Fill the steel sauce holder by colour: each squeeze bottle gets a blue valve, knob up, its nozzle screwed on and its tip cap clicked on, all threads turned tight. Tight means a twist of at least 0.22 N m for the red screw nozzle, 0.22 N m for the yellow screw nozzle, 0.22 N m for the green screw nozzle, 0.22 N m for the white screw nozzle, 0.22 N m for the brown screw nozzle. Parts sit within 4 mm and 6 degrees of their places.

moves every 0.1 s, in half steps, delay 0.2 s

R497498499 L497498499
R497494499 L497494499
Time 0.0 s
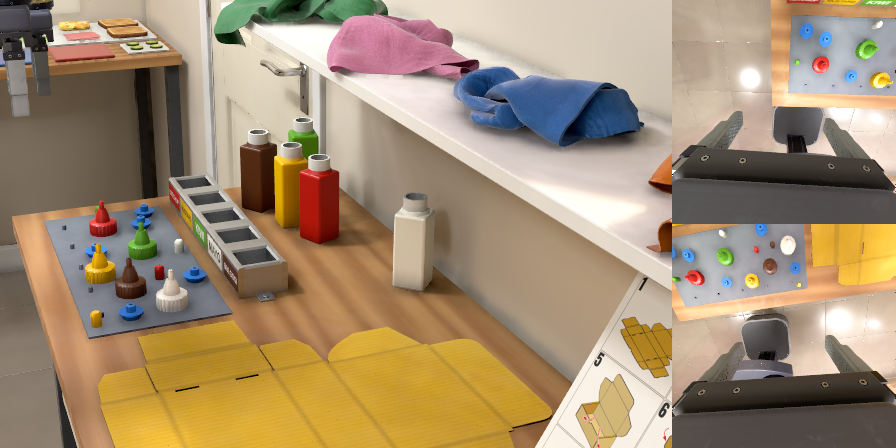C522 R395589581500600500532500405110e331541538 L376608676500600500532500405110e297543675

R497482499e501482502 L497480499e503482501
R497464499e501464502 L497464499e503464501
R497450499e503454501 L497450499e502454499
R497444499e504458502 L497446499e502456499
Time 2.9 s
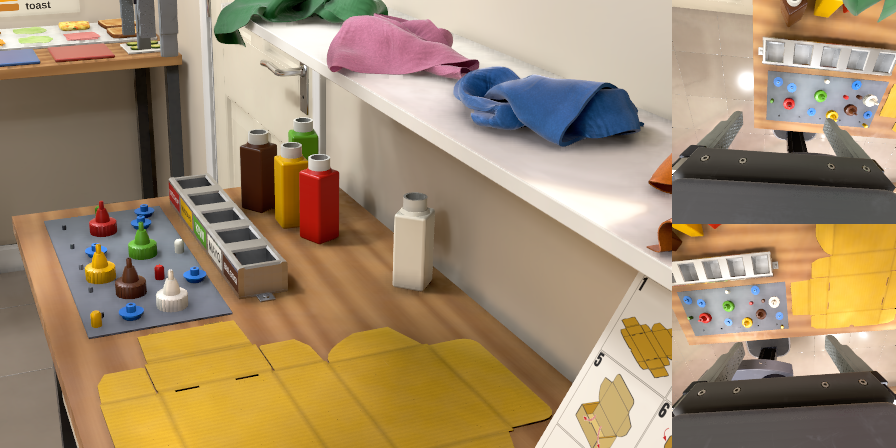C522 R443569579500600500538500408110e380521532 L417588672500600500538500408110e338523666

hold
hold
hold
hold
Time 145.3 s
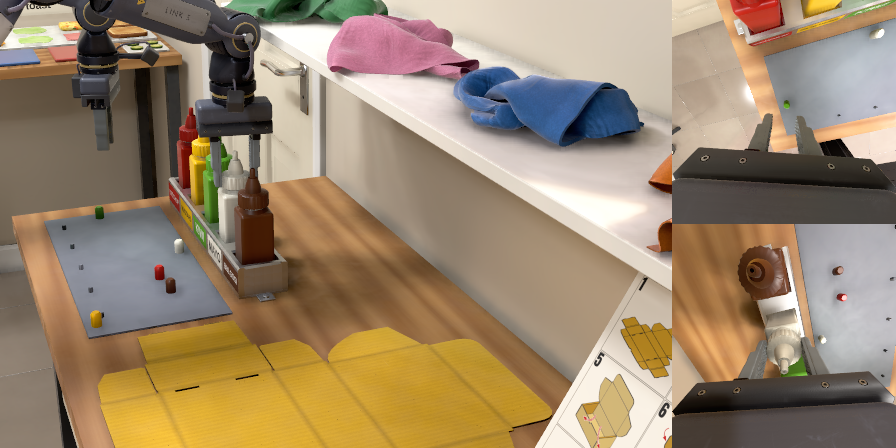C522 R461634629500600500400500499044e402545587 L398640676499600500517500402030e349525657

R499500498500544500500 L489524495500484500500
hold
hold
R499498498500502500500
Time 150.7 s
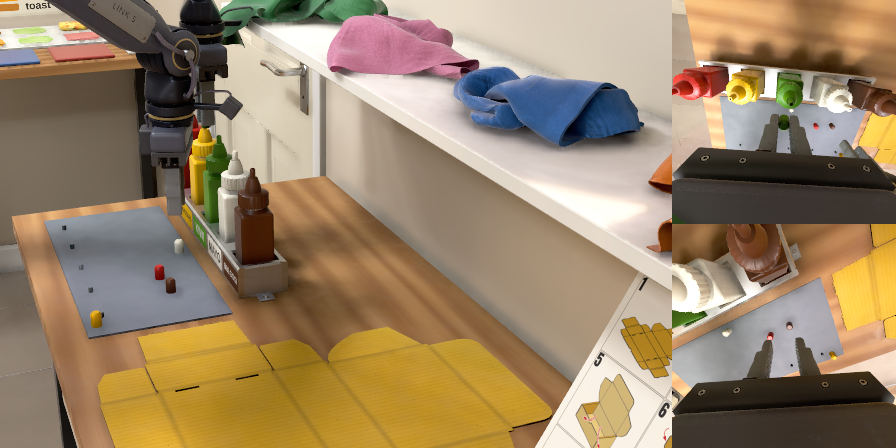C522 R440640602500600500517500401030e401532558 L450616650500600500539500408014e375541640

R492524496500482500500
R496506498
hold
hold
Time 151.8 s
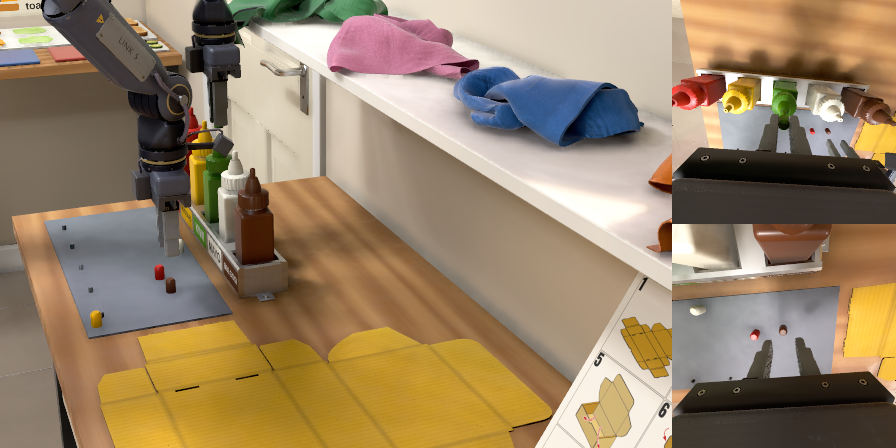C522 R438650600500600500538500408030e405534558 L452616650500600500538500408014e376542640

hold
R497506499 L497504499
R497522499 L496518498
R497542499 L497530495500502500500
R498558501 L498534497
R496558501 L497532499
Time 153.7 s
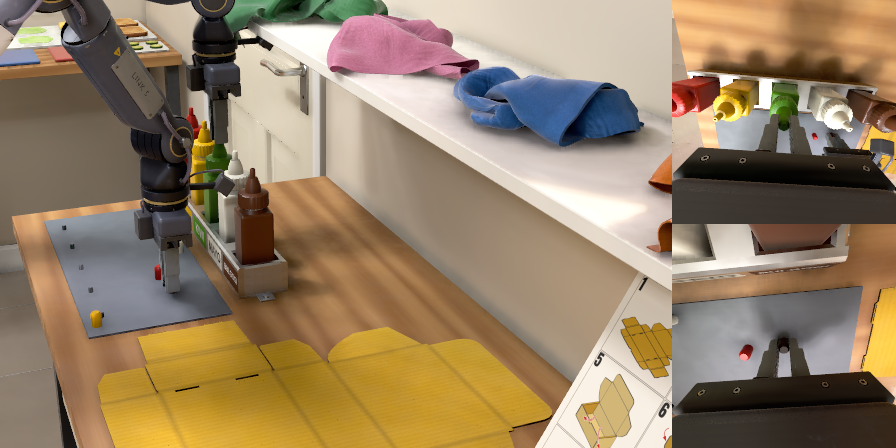C522 R438665601500600500538500407014e411542565 L452622650500600500538500407014e377543640

hold
hold
hold
R498480501 L497506499
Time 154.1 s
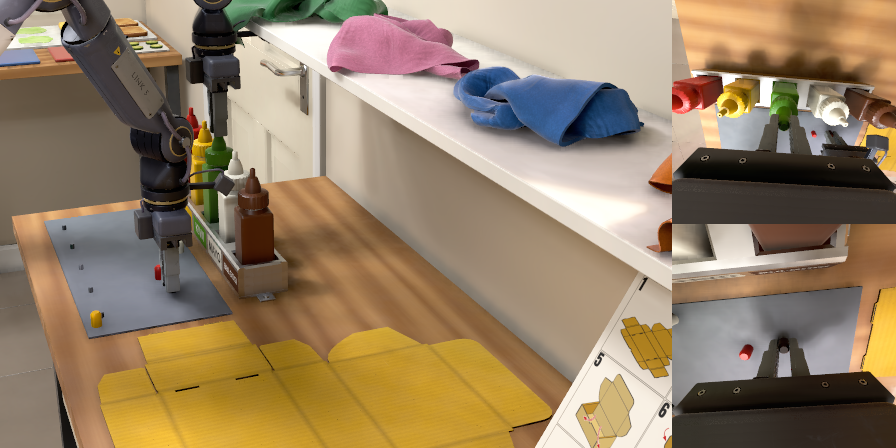C522 R438665601500600500538500407014e411542565 L452620649500600500538500407014e376542640

R498460501 L497516499500500500514
R500434500 L496516501
R504412499
R517396503 L497500499
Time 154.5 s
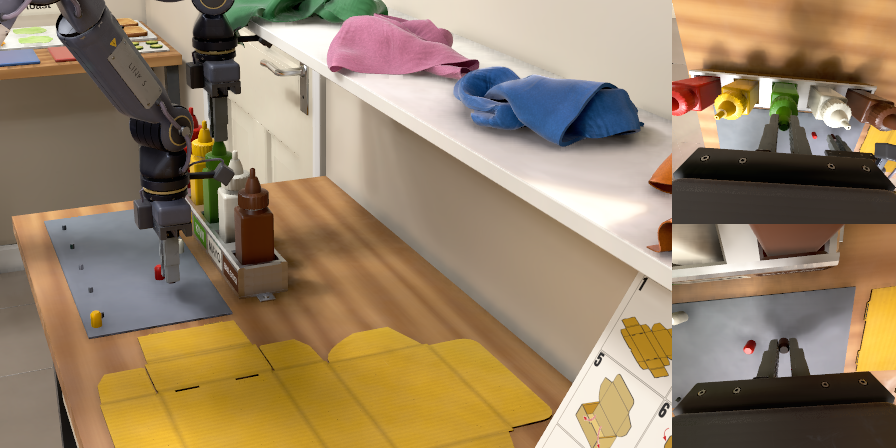C522 R438657601500600500538500407014e407538562 L452623649500600500538500407014e377543640

R529392507
R540390509
R547390509
R558404514
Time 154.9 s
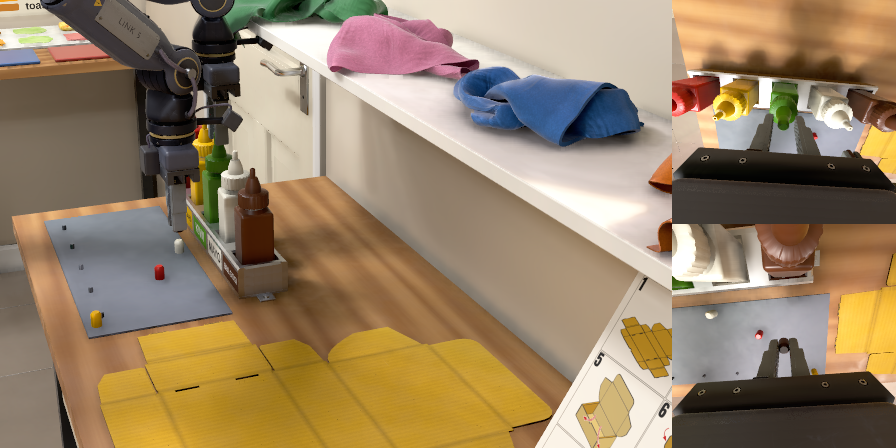C522 R446632602500600500538500407014e401531555 L452623649500600500538500407028e377543640

R572420521 L497494499
R580446525 L498478501
R580468525 L493456497500500500503
R563486522 L472438483
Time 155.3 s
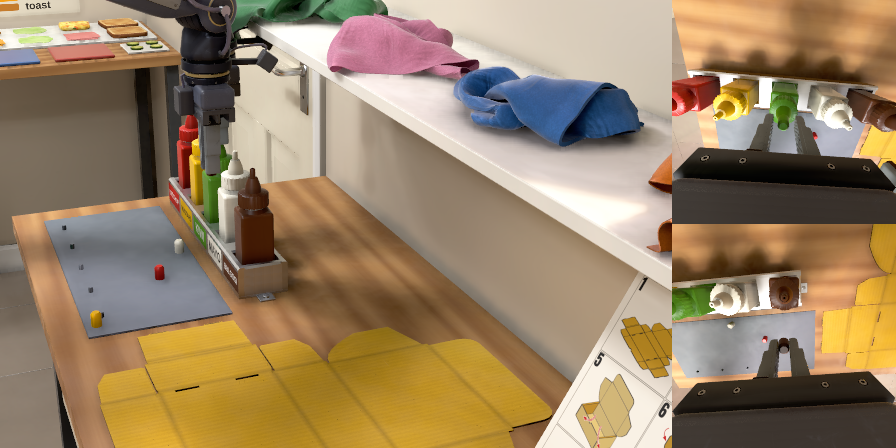C522 R459617606499600500538500407014e403533557 L452622649500600500538500407028e377543640

R542496515 L449440464
R517500508 L437494458
L439558460
L456606472
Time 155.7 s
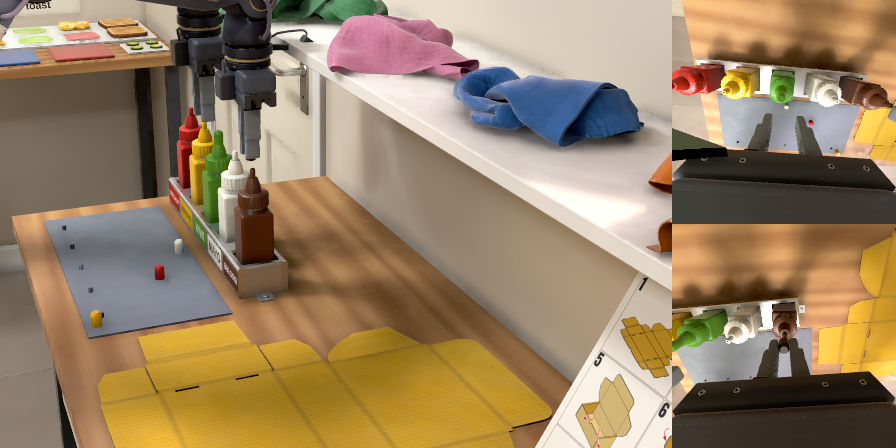C522 R469616609500600500538500407014e409539562 L442615642500600500538500407031e368534637

L473620482e524522481
L482620488
L484606491
L487580495
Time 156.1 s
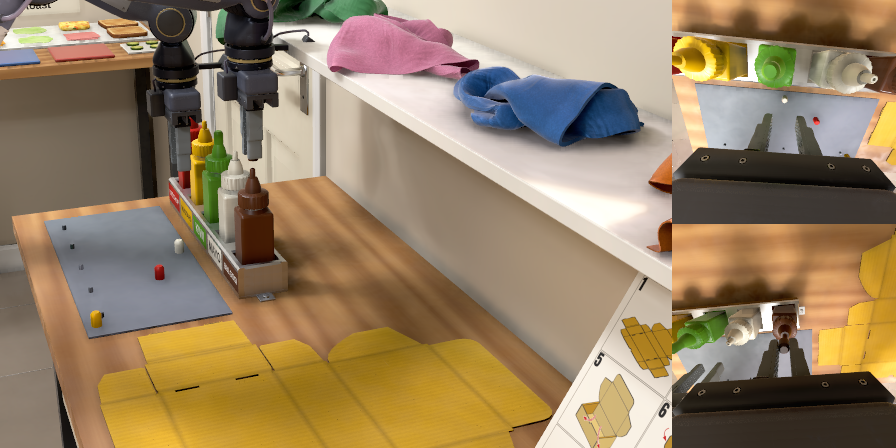C522 R469616609500600500538500407014e409539562 L437640638500600500538501407031e370537634

L489552495
L496524498
L497508499
hold
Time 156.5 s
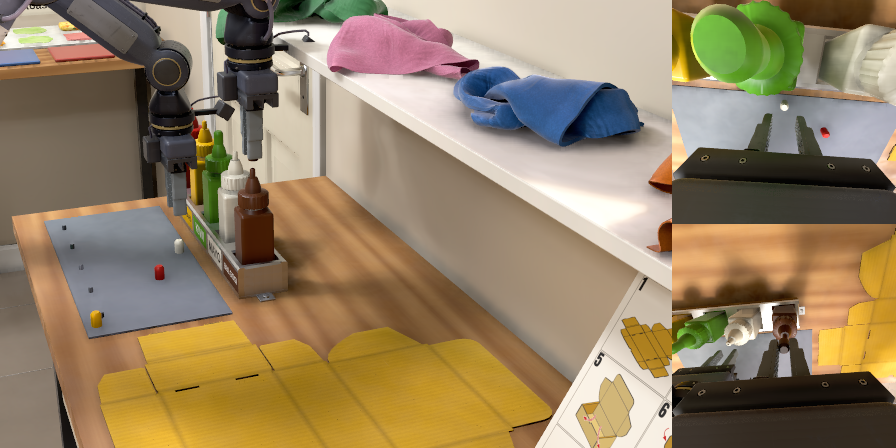C522 R469616609500600500538500407014e409539562 L436650638500600500538500407031e375541633

hold
R497512499 L497512499
R498526497 L497532499
R498538497 L497552499
R499538498 L499562498
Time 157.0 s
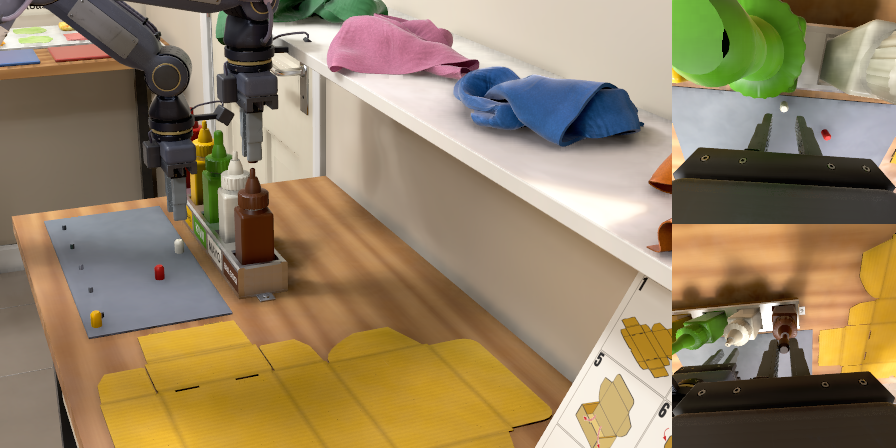C522 R469620609500600500538500407014e410540562 L436654638500600500538500407031e376543633

R498534501 L497554499
R497532499 L498538501499500498469
R497532499500500500500 L500518500
L501508502
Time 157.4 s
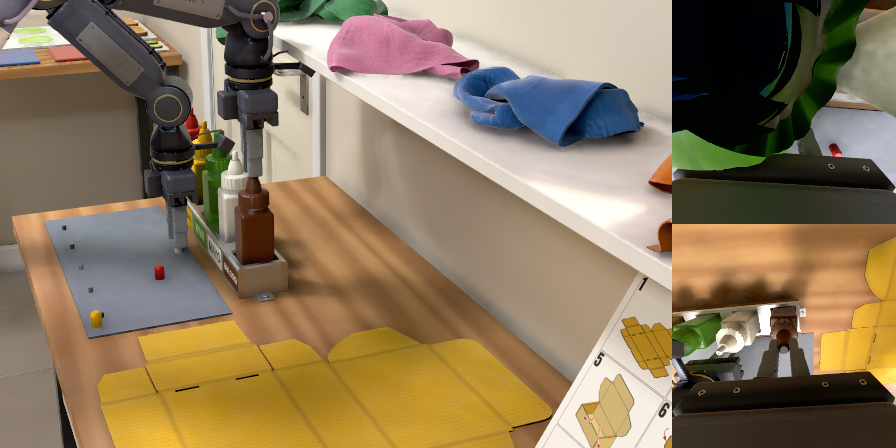C522 R469623609501600500538500407015e411540562 L435664637500600500538500407031e381549633

hold
R497522499
R497522499
R497520499
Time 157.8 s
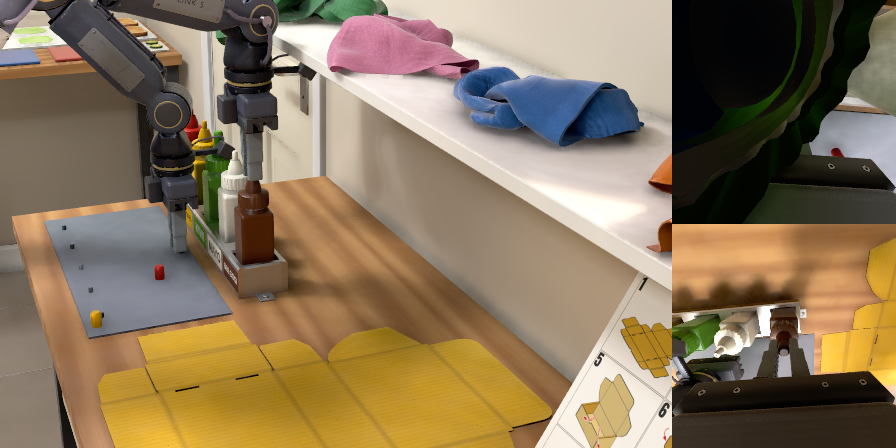C522 R469624609501600500538500407014e411541562 L436665638501600500538500407013e382549633

R497510499
R497496499
R497484499
R497472499
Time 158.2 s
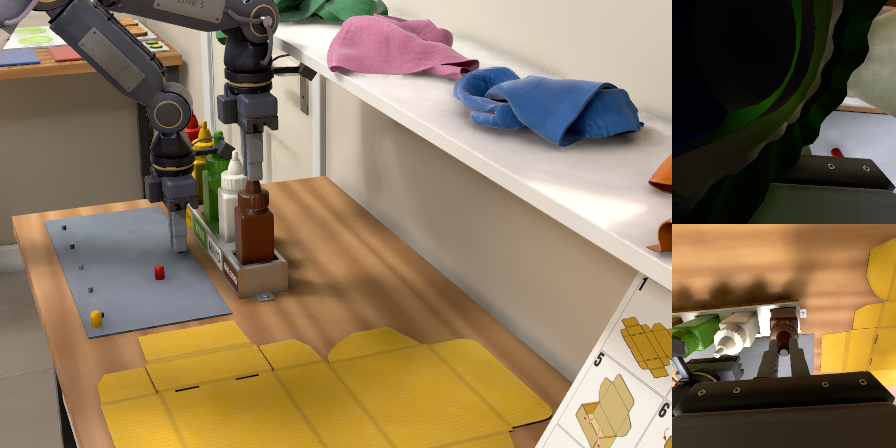C522 R469624609500600500538500407014e411541562 L436665638500600500538500407013e382549633

R496474501
hold
hold
R497496499
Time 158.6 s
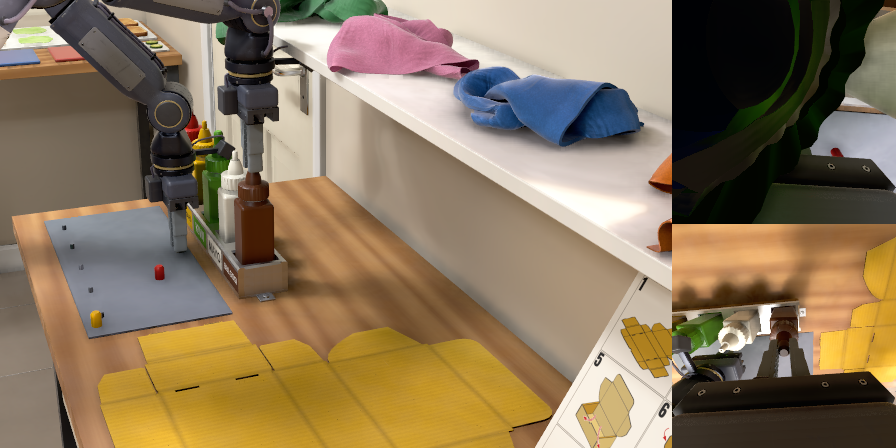C522 R469621609500600500538500407014e410540562 L436665638500600500538500407013e381549633

R497498499
R497508499
R497518499500500500514
R497516499
R497506499
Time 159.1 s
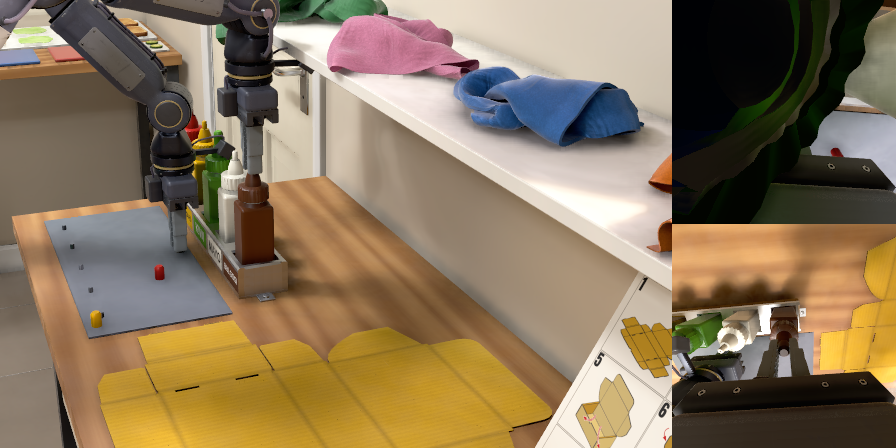C522 R469623609500600500538500407014e410540562 L436665638500600500538500407013e381549633

R497500499
L497496499
L497478499
L498456501
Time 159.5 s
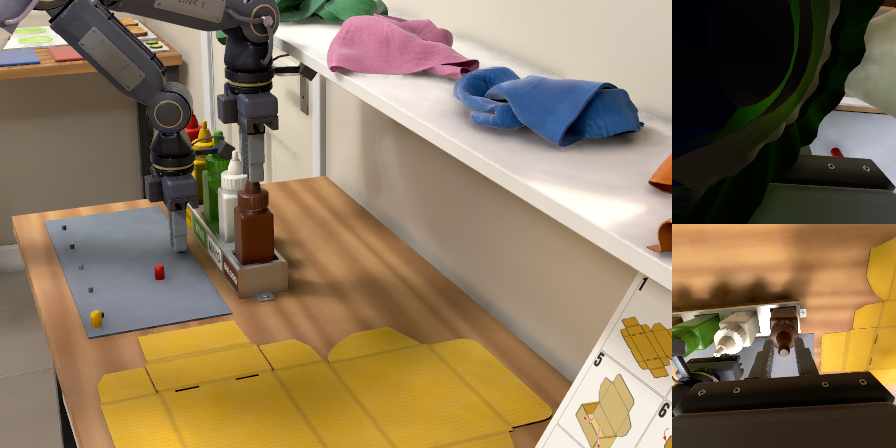C522 R469624609500600500538500407028e411541562 L436664637500600500538500407013e381549633

L500424500
R497494499 L502400499
R497480499 L508384497
R493468497500498500503 L514376495
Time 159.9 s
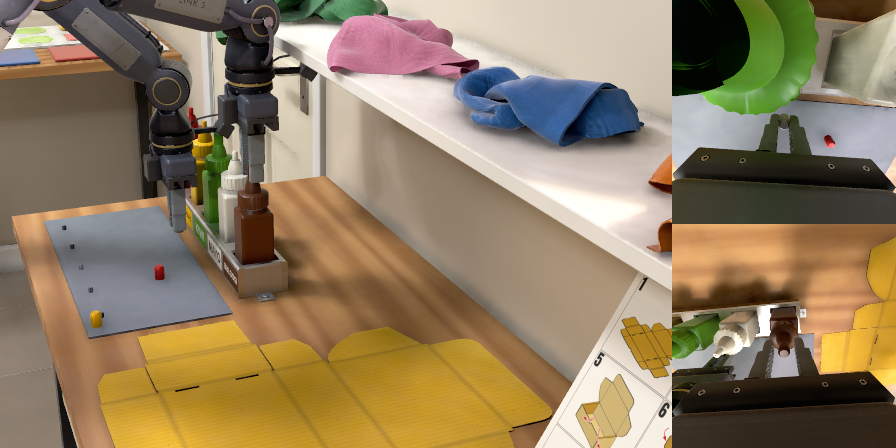C522 R469623609500600500538500407028e410540562 L436647637501600500538500407013e375541633

R473478485500490500500 L517374493e471472496
R446498467500484500500e476468458 L522376493
R427524453500480500500e470464445 L536384485
R418544444500478500500 L554400480
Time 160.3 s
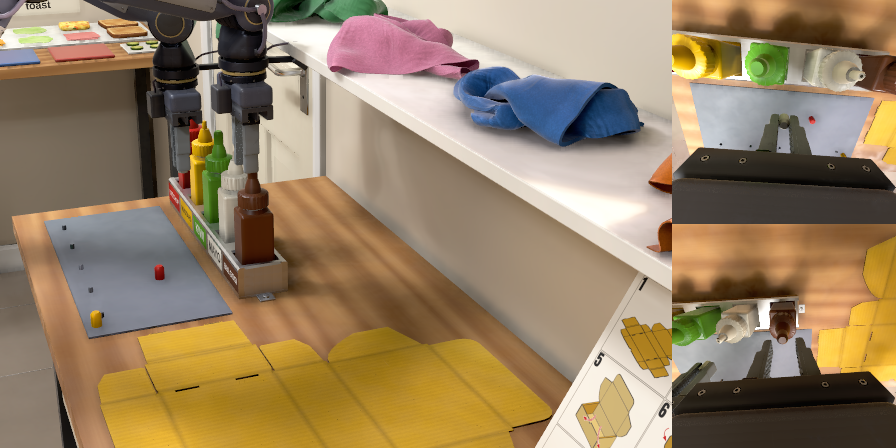C522 R464620605500600500544500410031e407536557 L440624636501600500538500407013e367534633

R412554441500476500500 L574452474
R411554440500476500500 L583502473
R412554441500476500500 L568528475
R412552441498476501500 L543526485
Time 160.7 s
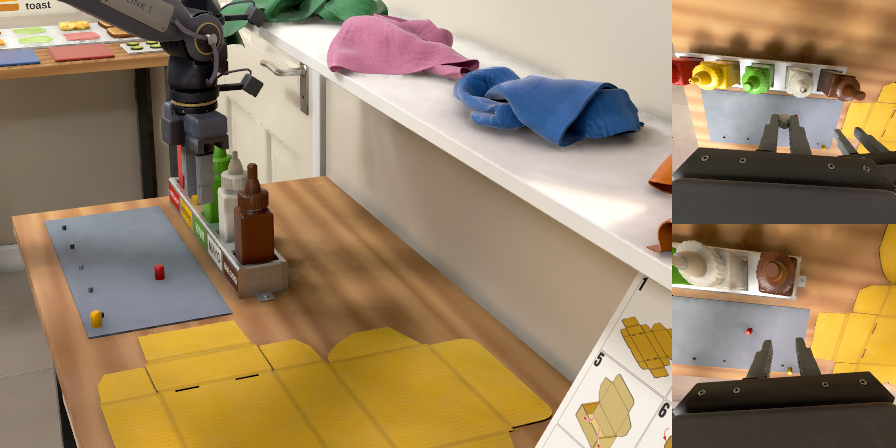C522 R446631593500600500558500419031e399529546 L454612631500600500538500407013e376543631

R410552443498476501500 L519516492
R410552443500476500500
R419548449500478500500
R431540455498482501500
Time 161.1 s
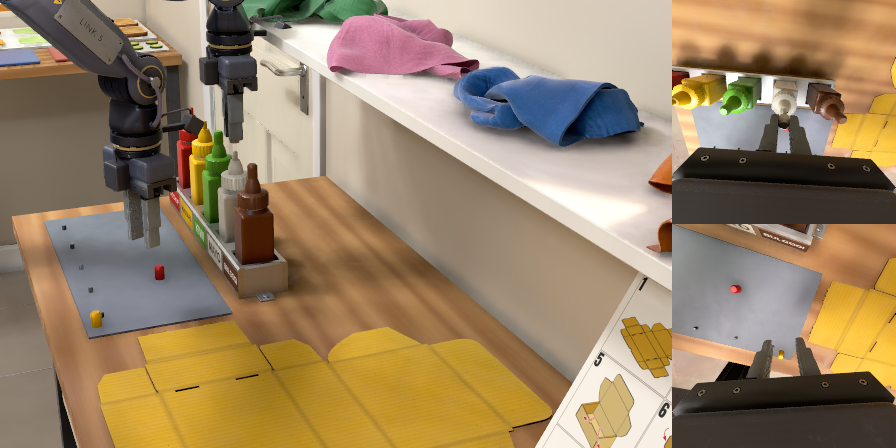C522 R428642581501600500572500430031e394526540 L461616629500600500538500407013e382550630

R449530467498486501500
R464520479500490500500
R480510489
hold
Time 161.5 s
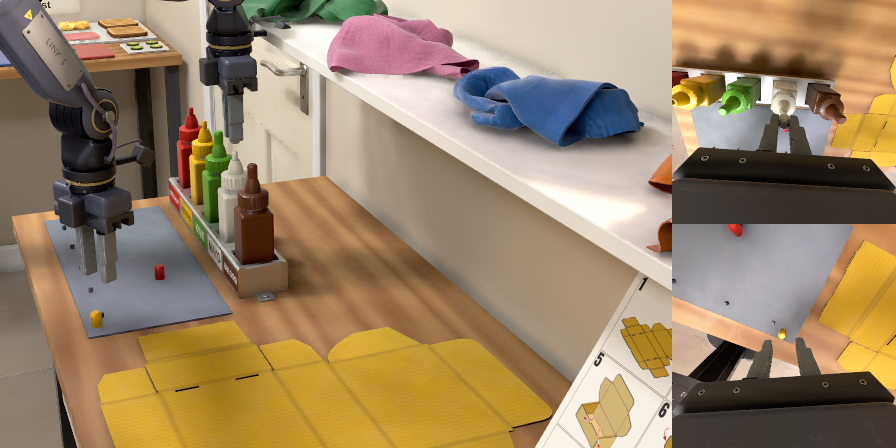C522 R417649573500600500579500439031e392525538 L461616629500600500538500407013e382550631

hold
hold
R497514502 L497512502
R497532502 L497528502499498503500
R498550501 L497536502
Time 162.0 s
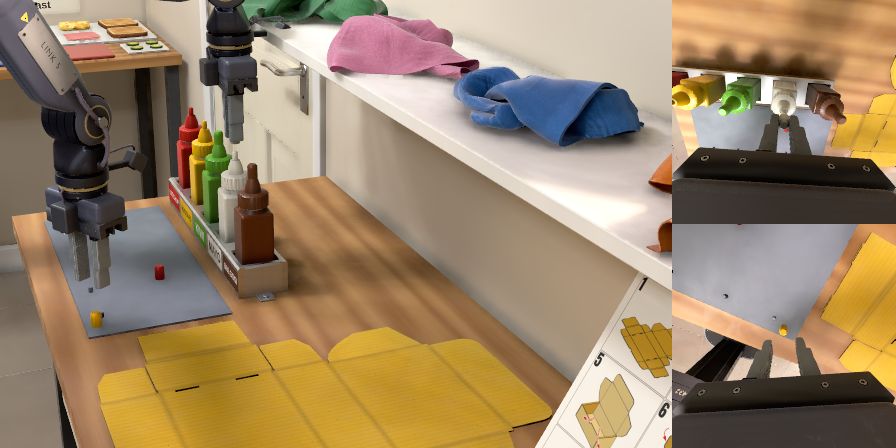C522 R416650573500600500579500439031e393526538 L461616629500600500538500407013e382550630

R498560501498500501500 L498538501500500500500
R498554501 L498534501
R498538501500500500469 L498530501
R498518501 L497532502
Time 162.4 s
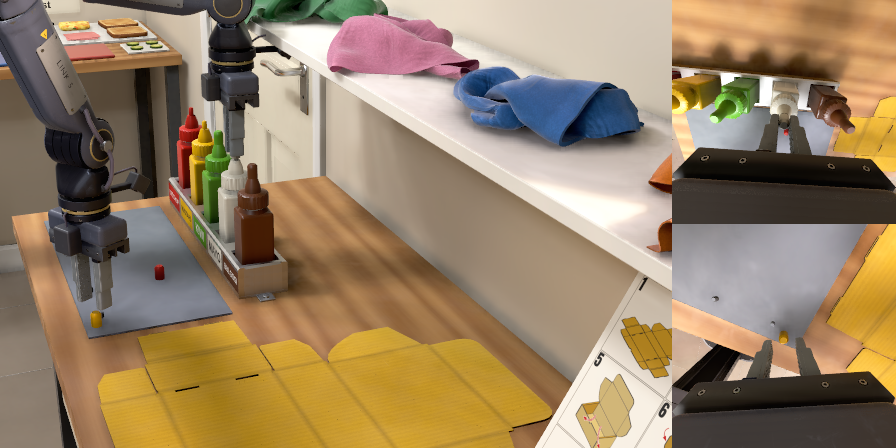C522 R416662573499600499579500439031e403531547 L461623629500600500538500408013e383551630

R501508502
R501500502
hold
hold
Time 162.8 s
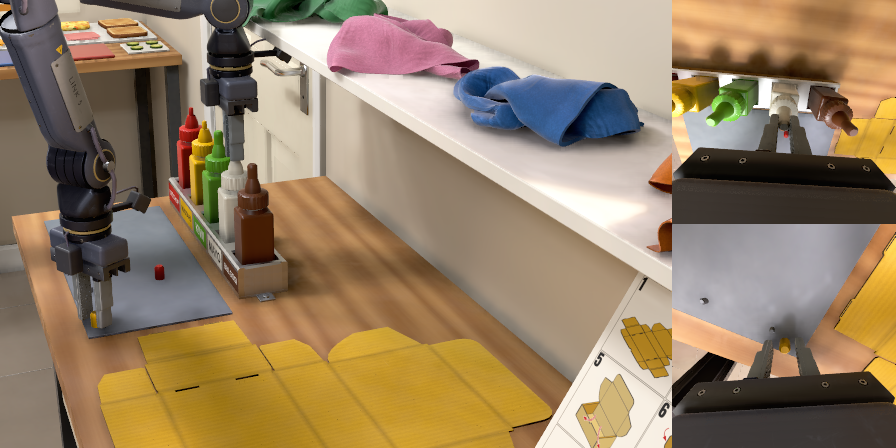C522 R416665573500600500579500439015e405533549 L461624629501600500538500407014e383552630

L497522502
L497512502
L497500502
L497486502
L497476502
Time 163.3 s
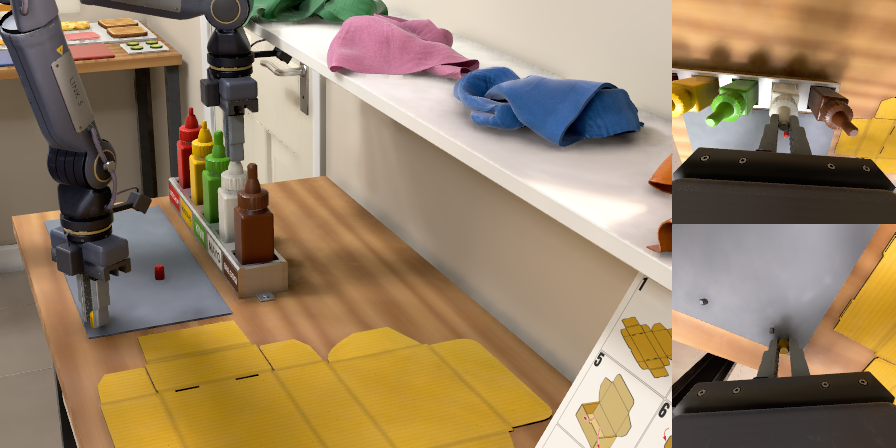C522 R417665573500600500579500439014e404533549 L461624629500600500538500408013e383552630

L496476501
L496486501
hold
hold
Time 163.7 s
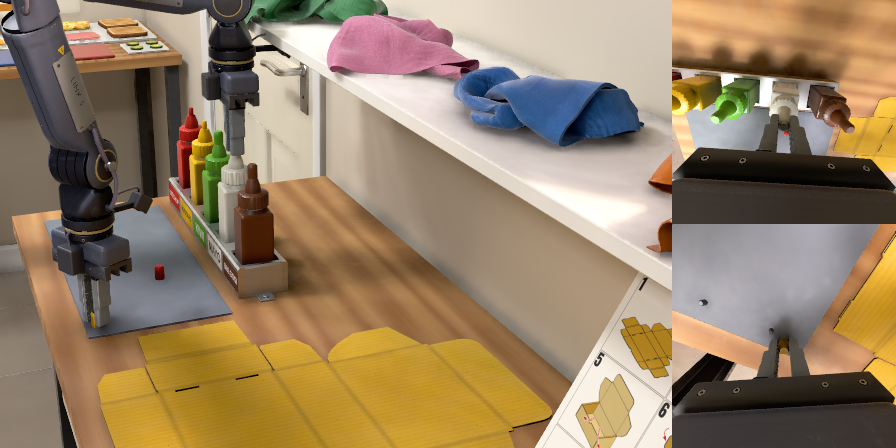C522 R416665573500600500579500439014e404533549 L461621629500600500538500408013e383551631

hold
hold
hold
R496500501
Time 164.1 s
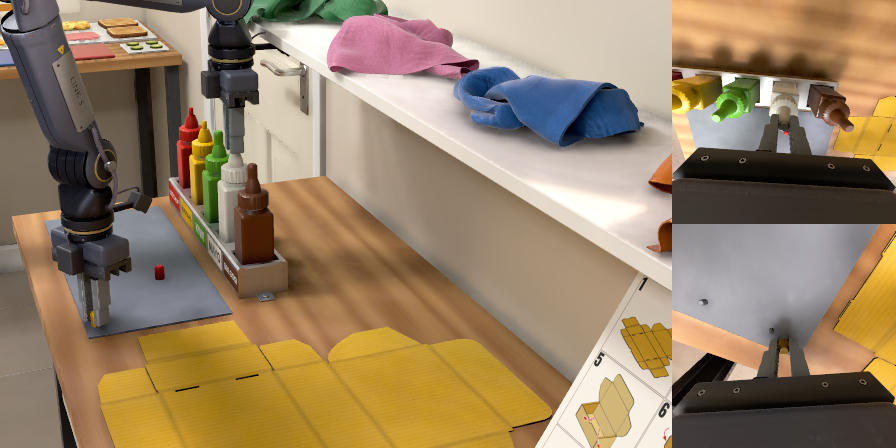C522 R416665573500600500579500439014e404533549 L461621629500600500538500408013e383551631

hold
hold
hold
L497508499
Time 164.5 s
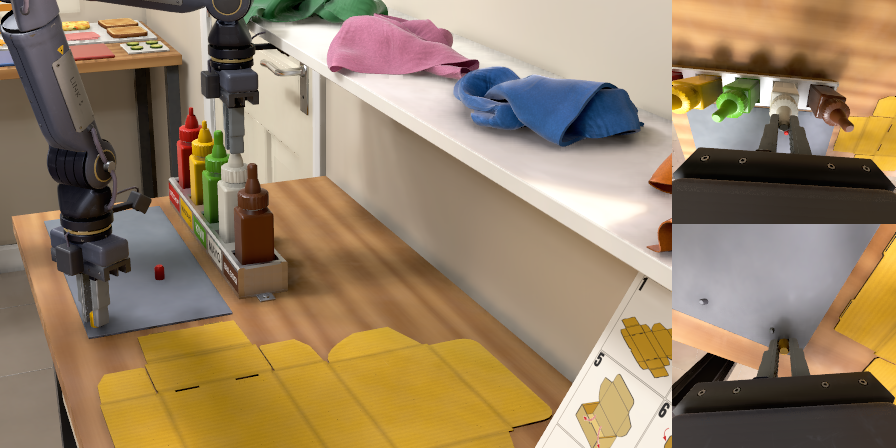C522 R416665573500600500579500439014e404533549 L461621629500600500538500408013e383551631

L497518499500500500514
L497516499
L497506502
hold
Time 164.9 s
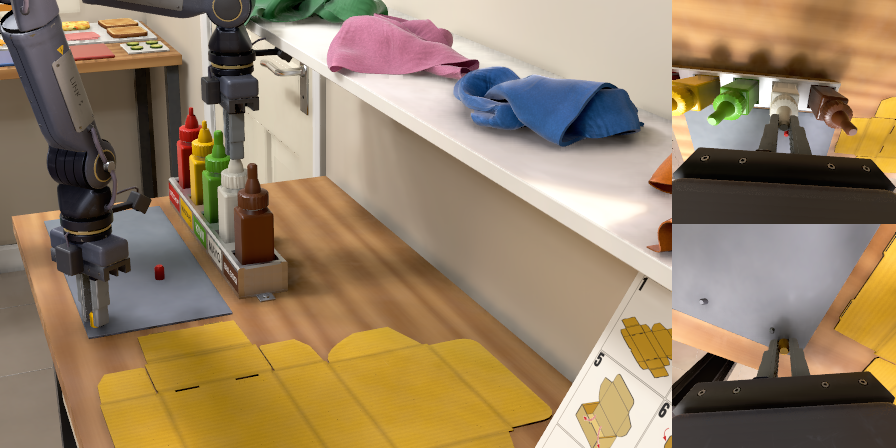C522 R416665573500600500579500439014e404533549 L461623629499600500538500408023e383552630

hold
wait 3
L497496499
L497480499
L494470499500500500503
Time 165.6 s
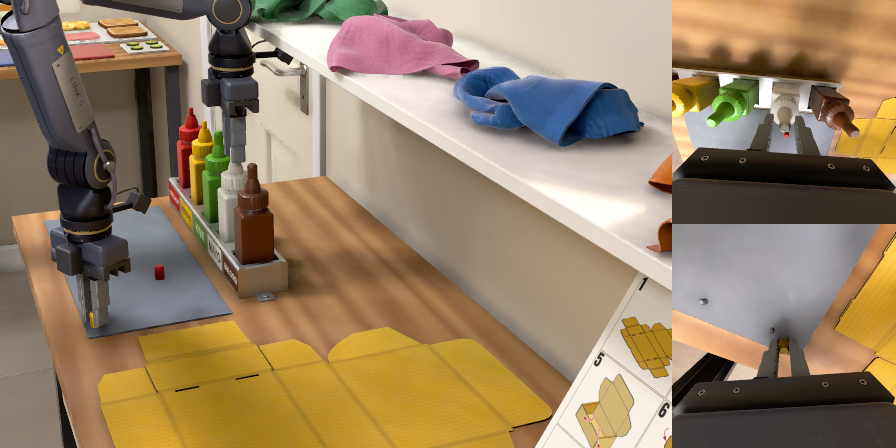C522 R416665573500600500579500439014e404533549 L461623629499600500538500408027e383552631

L475486488
L453516474
L436550463
L430572461e467470469
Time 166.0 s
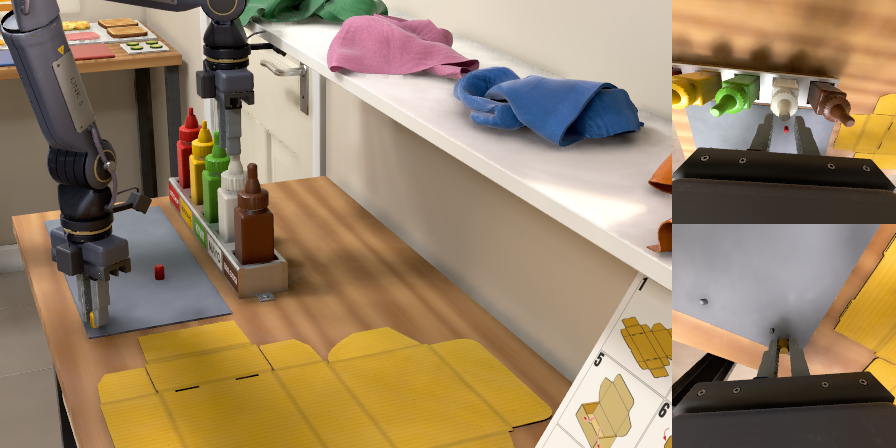C522 R416665573500600500579500439014e404533549 L456622626499600500538500408030e379547629

L428580462
L427580460
L433574461
L443562466
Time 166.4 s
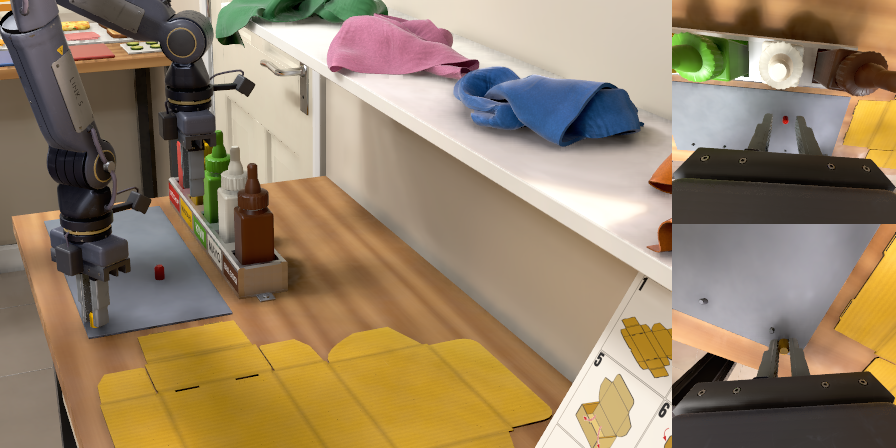C522 R416665573500600500579500439014e404533549 L440640617499600500538500408030e373541623

L454548475
L471530486
L486514493
hold
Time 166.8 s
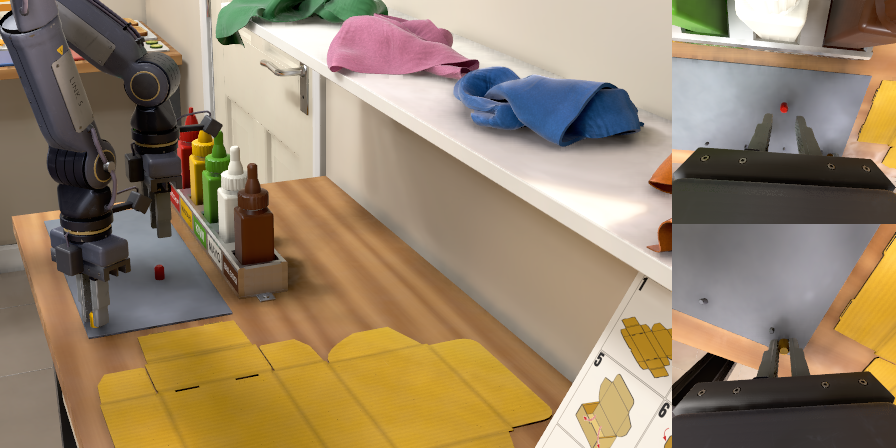C522 R416665573500600500579500439014e404533549 L432649612499600500538500408030e372541619

hold
hold
L497514502
L497534502
L498552501499500498500
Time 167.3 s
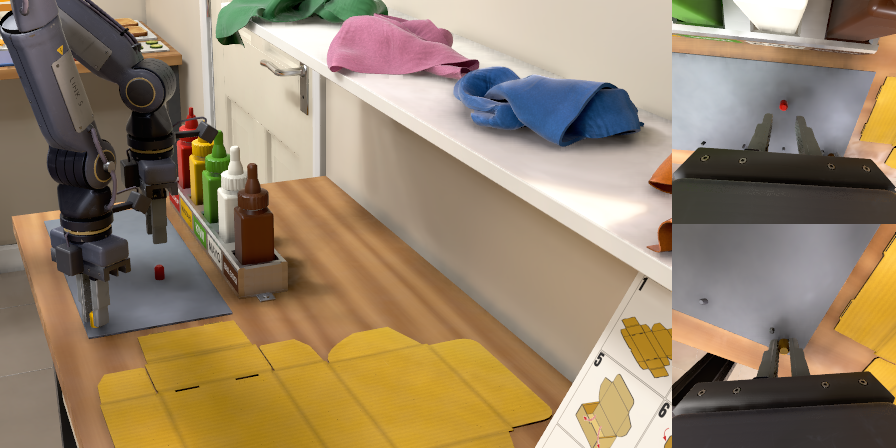C522 R416665573500600500579500439014e404533549 L432651612499600500538500408030e372542619

L500560500
L498554501
L498538501500500500469
L498518501
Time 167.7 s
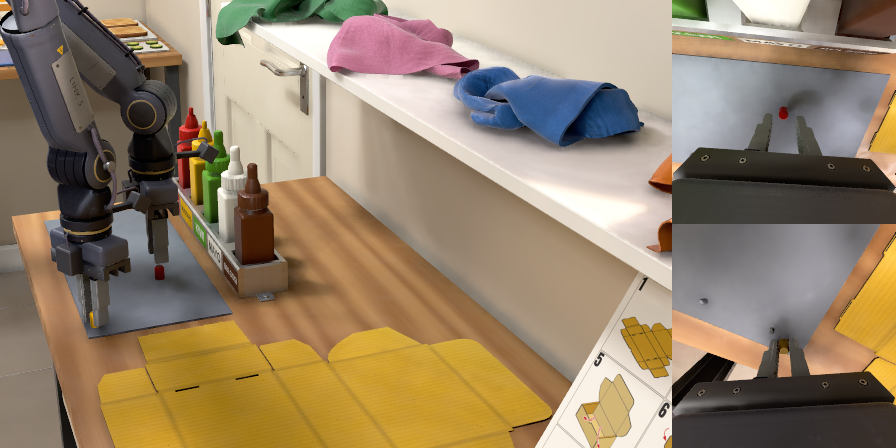C522 R416665573500600500579500439014e404533549 L432661612500600500538500408030e377548618

hold
L497500502
hold
hold
